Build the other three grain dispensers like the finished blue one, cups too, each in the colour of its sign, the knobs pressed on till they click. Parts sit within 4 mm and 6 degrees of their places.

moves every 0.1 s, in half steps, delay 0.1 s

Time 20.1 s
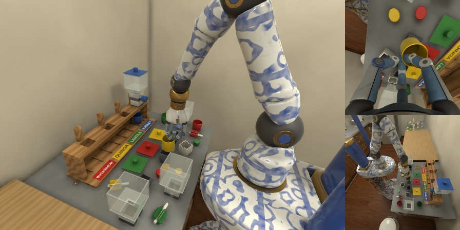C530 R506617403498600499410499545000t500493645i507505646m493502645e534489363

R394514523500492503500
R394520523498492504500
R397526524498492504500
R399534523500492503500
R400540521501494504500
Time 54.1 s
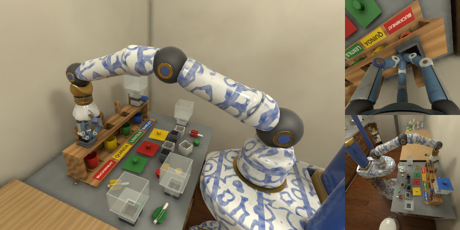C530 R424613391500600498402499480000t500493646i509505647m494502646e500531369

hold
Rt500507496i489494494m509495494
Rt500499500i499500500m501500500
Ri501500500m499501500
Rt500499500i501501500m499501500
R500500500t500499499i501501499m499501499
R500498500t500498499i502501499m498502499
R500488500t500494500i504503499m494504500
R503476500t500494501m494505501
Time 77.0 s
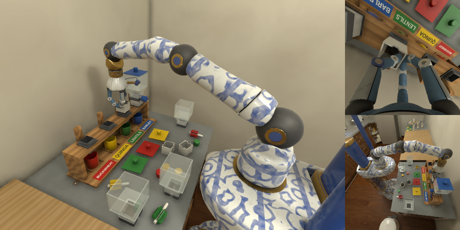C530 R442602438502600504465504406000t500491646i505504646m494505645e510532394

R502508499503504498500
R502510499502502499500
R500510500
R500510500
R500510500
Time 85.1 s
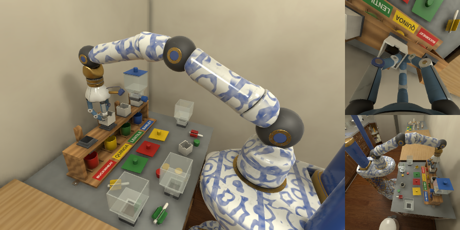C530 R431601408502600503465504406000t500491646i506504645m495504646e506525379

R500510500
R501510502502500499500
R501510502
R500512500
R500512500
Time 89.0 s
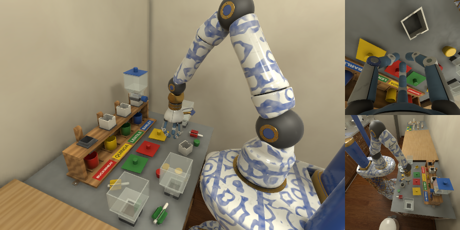C530 R510629421500600500478500402016t500484646i514508646m487508647e543497393

R543520507500500500500e507504512
R526512505
R512506503
hold
hold
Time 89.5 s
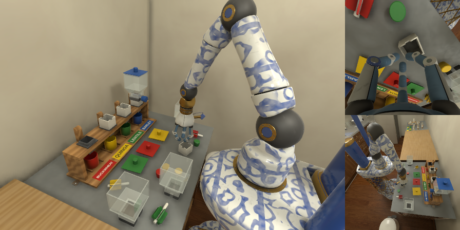C530 R520634423500600500479499402016t500484646i514508646m487508647e546498396

hold
R500508500
R499520498
R499528498
R500530500t500502500i498499500m502498500
R500524500t500504500i496498500m504497500
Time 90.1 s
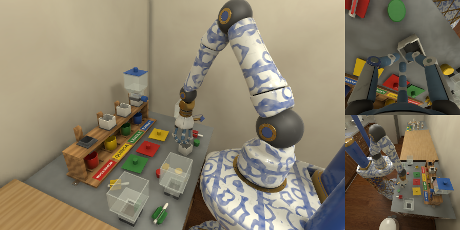C530 R520638423500600499479499402016t500484646i514508646m487508647e544501398

R500516500t500504500
Rt500504500i496498500m504497500
Rt500504500i496497500m505497500
Rt500504500i500499500
Rt500501500i498499499m502500499
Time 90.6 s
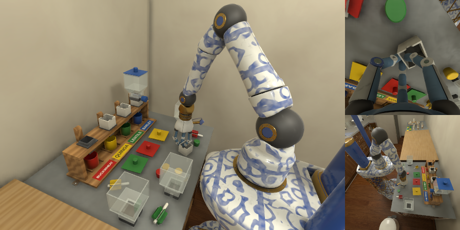C530 R520641423500600500479500402006t500489647i510506647m491505647e542503400

Rt500505497i491495495m508496495
Rt500510494i483491490m514493490
R500490500t500513492i480489486m518491487
R499478498
R491466495500502500500t500512493i481489487m517492489
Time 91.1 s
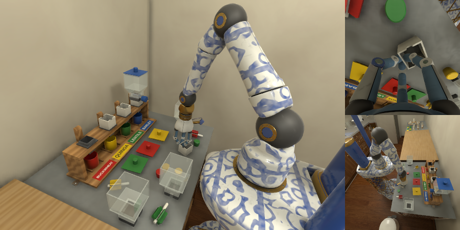C530 R520641423500600500479500402000t500492645i509505646m494502645e543503400

R478456492500504500500
R455452484500510500500
R433452476499518498500
R421456470499526498500
R419460467498532501500
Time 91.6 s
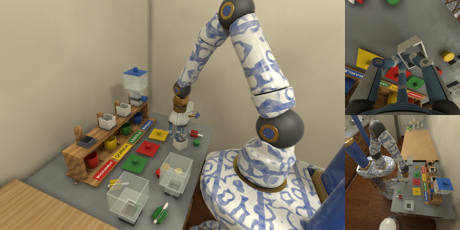C530 R511629419500600500471500404000t500493645i508505646m494502645e542496391

R418462470498534501500
R418464470498536501500m517493489
R418466470498536501500
R418466470497536500500
R418466470497534500500
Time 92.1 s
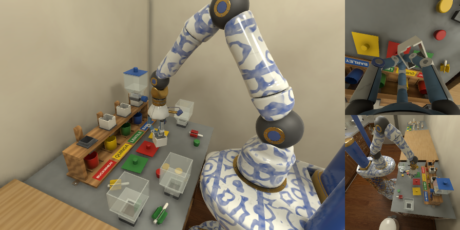C530 R488618411500600499441499419000t500493645i508505646m494502645e534495381

R417468471498534501500
R417468471498536501500i481488487m517494490
R417468471498536501500
R418470472498536501500
R416470474498536501500
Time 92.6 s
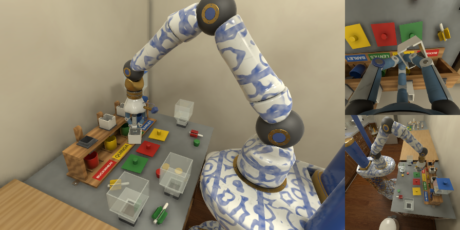C530 R465609402499600497417498444000t500493645i508505646m494502645e524499374

R415472475498534501500
R414476473497534500500
R413480476497532500500i481488486m517495490
R416484479500526500500
R425490482501518502500
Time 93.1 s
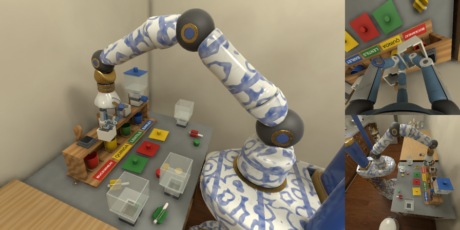C530 R441602395499600495403498474000t500493645i509505646m494502645e512510370

R437496483500510503500t500512493
R453500491
R471504495
R488502497
R497500500
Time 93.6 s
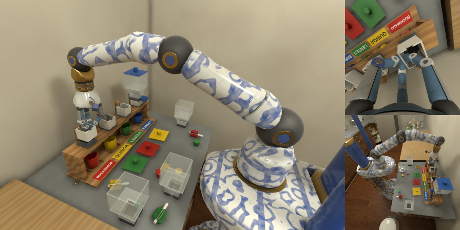C530 R425601392499600495402498483000t500493645i509505646m494502645e502525369

hold
hold
hold
R500504500
R500508500500500503500t500513493i481488487m517496491
R500510500
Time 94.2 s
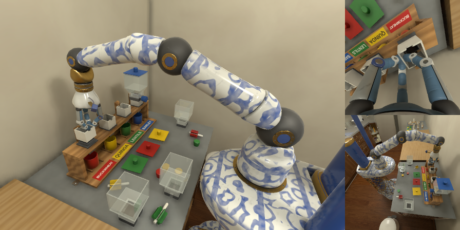C530 R425602392498600495402497483000t500493645i509505646m494502645e502525369

R503510500
R500510500t500512493i481489487m517490487
R500508500
R500510500
R500510500m517491488
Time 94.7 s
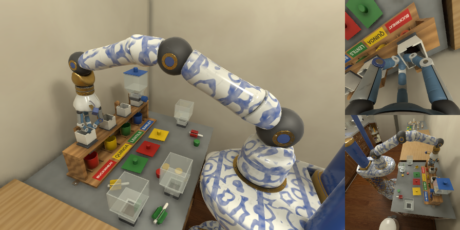C530 R425605392497600495402496483000t500493645i509505646m494502645e502525369

R500510500
R502510499
R502508499
hold
hold
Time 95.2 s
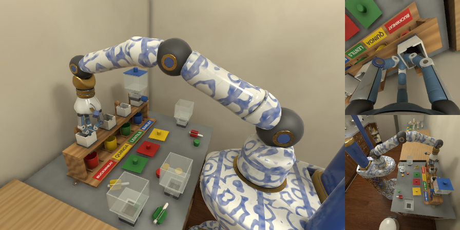C530 R425607391497600495402496483000t500493645i509505646m494502645e502525370

R500502500t500508495i487492492m512494492
R500500500t500502499i496498498m504498498
Rt500499500i501500500m499500500
Rt500499500i501501500m499501500
Rt500499500i501501500m499501500
R500498500t500498500i501501500m498501500
R501490502t500495500i504502500m495503500
R501478502t500494500m495504500
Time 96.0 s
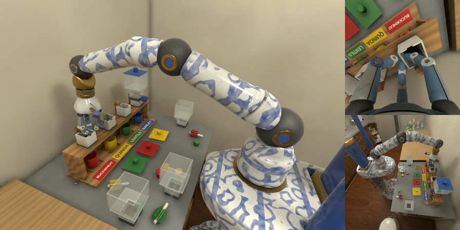C530 R425607391497600495402496483006t500489646i512507647m491504646e502525370

R505464504i502501500
R513456507500498500500t500498501
R533468517500496500500m498501501
R555486528500494500500e534448502
R571504539500488500500
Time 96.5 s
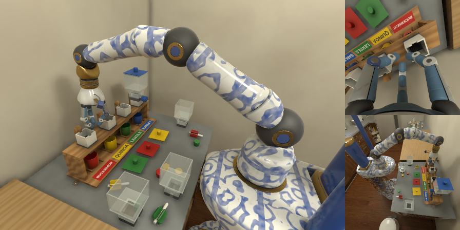C530 R430599394497600495402496480016t500484647i514508647m487507646e506519370

R581516543502482499500
R585524545502476499500
R588528546502472499500
R588530546502470499500
R585532545503470500500
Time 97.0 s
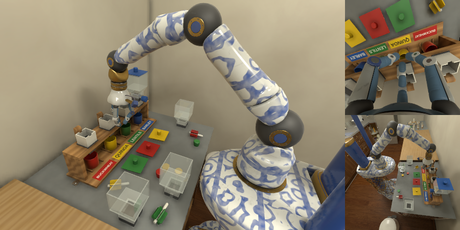C530 R453605406497600496408496460016t500484647i514508647m486507647e518505374

R585532545502470499500
R585530545502470499500
R587530544502472499500
R587530544503472498500
R587530544502470499500
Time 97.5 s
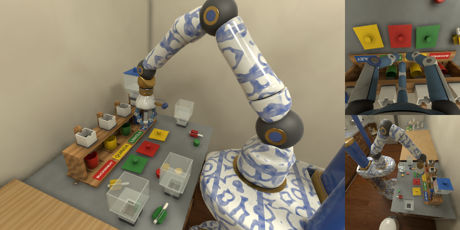C530 R478613419498600497423497436016t500484647i514508647m486507647e529500382

R585530545502470499500
R587530547502472499500
R587530544502472499500
R587528544502470499500
R587528544502470499500t500497500i502501500m498502500
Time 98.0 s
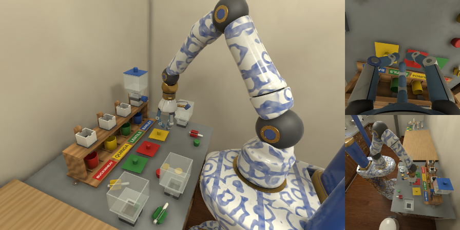C530 R502622431499600498444498417016t500484647i514508647m486507647e539499392

R587528544503472498500t500494500i504502500m495503500
R587528544502476499500t500498500i502501500m498501500
R586528542502482499500t500495500i505503500m495503500
R585528541502488499500t500498500i502501500m498502500
R574524537t500493500i507504500m494504500
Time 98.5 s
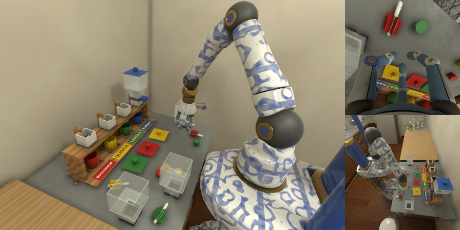C530 R526630443500600499465499406026t500479647i518510647m482510647e551501402

R562520531500498500500t500492500i508504500m492504500
R543516523t500493500
R525510513i504502500m496502500
R511504504502500499500
hold
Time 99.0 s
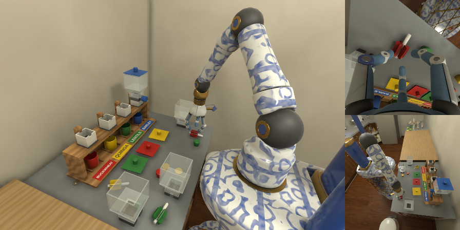C530 R539635450500600499466499406044t500470647i526515647m474515647e559504409

hold
R500508500
R500520500
R498528501
R500530500t500503500i497499500m503499500
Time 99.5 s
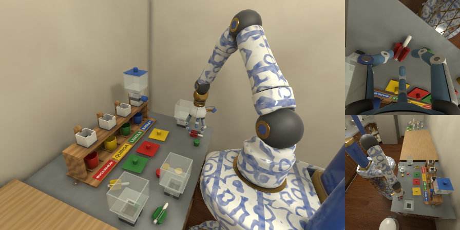C530 R539638450500600500466500406045t500470647i527515647m474515647e558506410

R500524500t500509500i492496500m508496500
R500514500t500512500i489494500m511494500
R500506500t500508497i490494496m510494496
Rt500517491i478487487m522487487
Rt500526484i469482476m531482476
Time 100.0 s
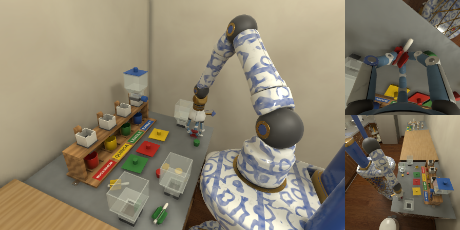C530 R539642450500600500466500406023t500479646i516510645m484510645e557509413

Rt500527483i471482476m529482476
Rt500527484i478482480m522482480
R500498500i479483481m521482481
R500490500
R499478498
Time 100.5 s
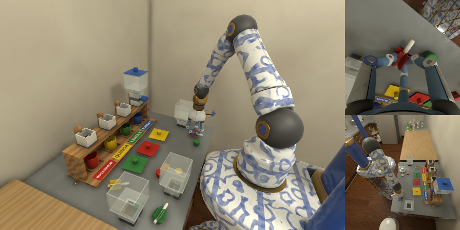C530 R539642450500600500466500406010t500482644i506509640m495509640e557509412

R491464495e494476476
R481454489
R457450477
R435450465502500499500
R421454457
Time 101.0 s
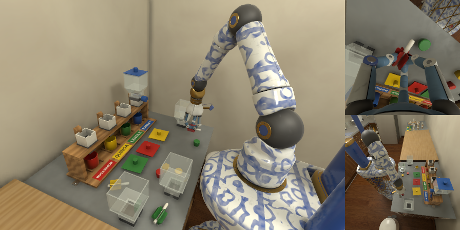C530 R532631446500600500466500406010t500482644i506509640m495509640e555502405

R416460454503500498500
R415464452504500499500
R414466450504500499500
R414468450504502499500
R412468452504502499500
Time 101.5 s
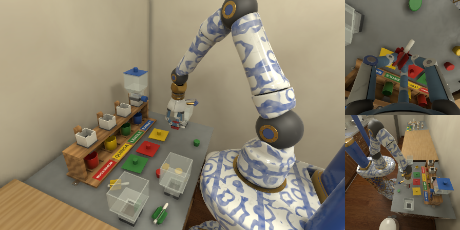C530 R509620433502600504466505406010t500482644i506509640m495509640e544496392

R412468452504500499500
R414470450504500499500
R414470450504500499500
R412470452504500499500
R412470452503500498500
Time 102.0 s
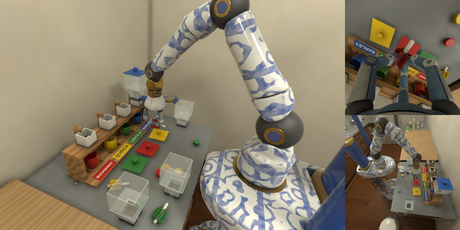C530 R484611419503600509465510407010t500482644i506509640m495509640e534495381

R415470452503500498500
R414470450503500500500
R414470450
R414472450
R412474452
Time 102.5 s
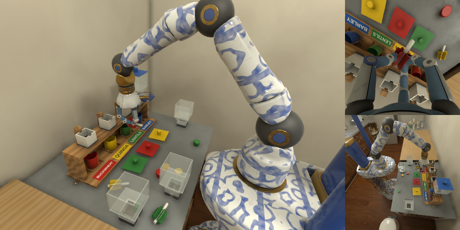C530 R460603406505599511465512407010t500482644i506509640m495509640e524500373

R414474450
R414474450
R412478449
R414482450
R423488456
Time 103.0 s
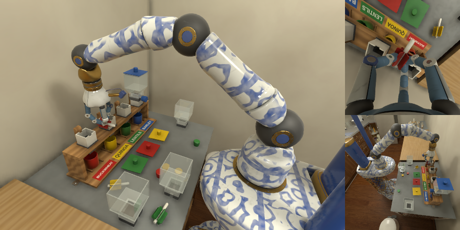C530 R435596392505599511465512407010t500482644i506509640m495509640e511511368

R436494463
R455500474
R473504485
R488504494
hold
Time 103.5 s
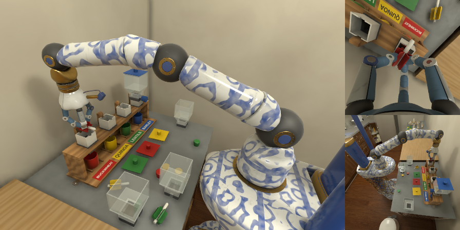C530 R422596384505599511465512407010t500482644i506509640m495509640e500528364

hold
hold
hold
hold
R502502499502500499500
R505508496
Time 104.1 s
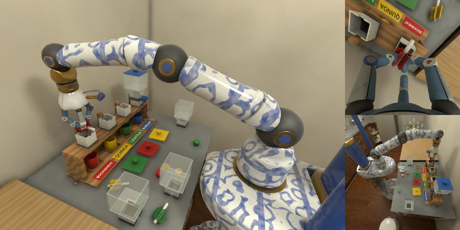C530 R422596384505599511465512407010t500482644i506509640m495509640e500529364

R505510496503502500500
R502508499
R500508500
R500510500
R500510500
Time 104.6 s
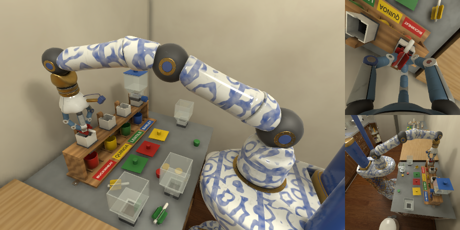C530 R423599384505599513465514407010t500482644i506509640m495509640e500528364

R500508500
R500510500
R502510499
R502510499
R500508500
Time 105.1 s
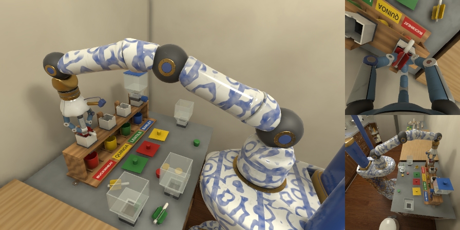C530 R423601384505599513465514407010t500482644i506509640m495509640e500528364

R501508502
R501510502
R500508500
hold
R500500500
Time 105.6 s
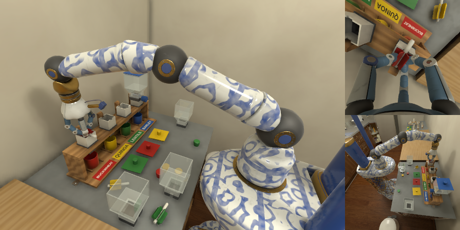C530 R423604384505599513465514407010t500482644i506509640m495509640e499529364

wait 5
R500498500t500526486i479484482m521484482
Rt500517492i488489491m512489491
R500496500t500500499i506500502m494500502
R500494500t500489502i518507505m482507505
R500494500t500488503i520508506m480508506
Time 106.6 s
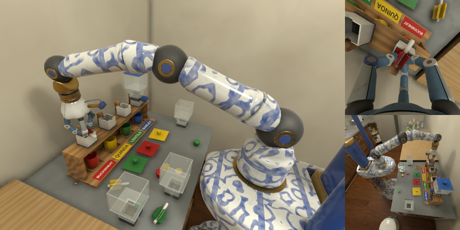C530 R423603384505599513465514407012t500482644i507510641m494510641e499529364

R500494500t500489502i520507505m480507505
R500488500t500496501i512503503m488502503
R502482499i510502502m491501502
R504470495t500501500i502500500m498499500
R509462493500498500500i497499499m503499499
